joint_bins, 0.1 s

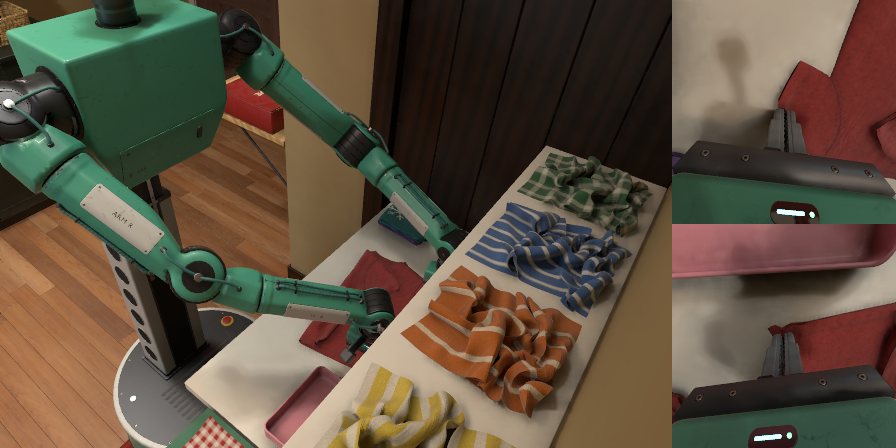R joints 48 -13 -66 33 41 -72 127, 623 95 795, 0 1 -100, -99 -13 0, 4. L joints 40 29 -46 53 48 -74 -69, 661 369 795, 0 0 -100, -99 -14 0, 2. Torso joints 824. Base. Camera 950 -490 1812, -45 60 -66, 78 62 3

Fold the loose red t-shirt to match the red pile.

128 128 128 128 128 128 128 12 128 128 128 128 128 128 128 13 128 128 128 128
